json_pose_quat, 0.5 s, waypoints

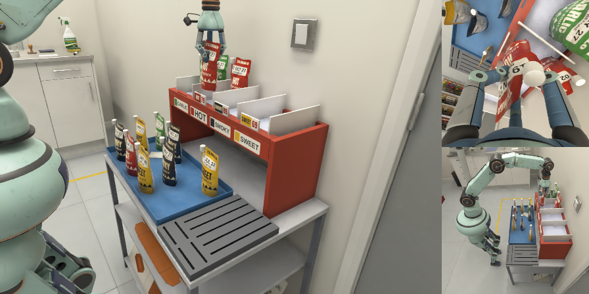R 610 70 423, 0 0 -100, 100 1 0, 16, tips 0 -17 147, 12 7 146, -14 9 146. Base. Camera 57 -773 571, 52 73 -44, 82 -58 2
{"arm": {"position": [0.610, 0.070, 0.423], "rotation": [0.002, -0.703, -0.712, 0.002], "gripper": 0.016, "thumb": [0.000, -0.017, 0.147], "index": [0.012, 0.007, 0.146], "middle": [-0.014, 0.009, 0.146]}, "base": [0.000, 0.000, 0.000]}

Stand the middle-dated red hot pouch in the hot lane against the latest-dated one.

{"arm": {"position": [0.684, 0.073, 0.375], "rotation": [-0.002, -0.708, -0.706, -0.005], "gripper": 0.001, "thumb": [0.000, -0.007, 0.143], "index": [0.002, 0.001, 0.140], "middle": [-0.004, 0.003, 0.141]}}
